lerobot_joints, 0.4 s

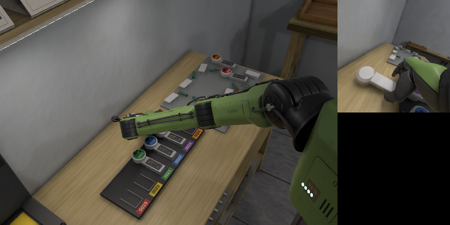R joints 7 46 60 -98 134, 282 -665 34, -5 -34 -94, -85 -49 22, 59, tips 20 15 125, 21 81 126, 4 99 116, -13 96 110. Torso joints 723. Base. Camera 450 162 918, -22 -68 -70, -94 35 -5
{"j1.pos": 7.3, "j2.pos": 46.2, "j3.pos": 59.8, "j4.pos": -98.4, "j5.pos": 134.1, "grip.pos": 62, "thumb_x.pos": 19.8, "thumb_y.pos": 15.4, "thumb_z.pos": 124.5, "index_x.pos": 21.1, "index_y.pos": 81.0, "index_z.pos": 125.9, "middle_x.pos": 4.3, "middle_y.pos": 98.6, "middle_z.pos": 116.0, "ring_x.pos": -13.1, "ring_y.pos": 95.7, "ring_z.pos": 110.3, "t1.pos": 722.6, "forward.pos": 0.0, "left.pos": 0.0, "turn_left.pos": 0.0}

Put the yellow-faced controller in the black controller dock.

{"j1.pos": 8.1, "j2.pos": 45.3, "j3.pos": 57.2, "j4.pos": -95.9, "j5.pos": 134.2, "grip.pos": 61, "thumb_x.pos": 19.9, "thumb_y.pos": 15.5, "thumb_z.pos": 124.5, "index_x.pos": 21.1, "index_y.pos": 80.8, "index_z.pos": 125.9, "middle_x.pos": 4.3, "middle_y.pos": 98.8, "middle_z.pos": 116.0, "ring_x.pos": -13.1, "ring_y.pos": 95.4, "ring_z.pos": 110.3, "t1.pos": 722.5, "forward.pos": 0.0, "left.pos": 0.0, "turn_left.pos": 0.0}
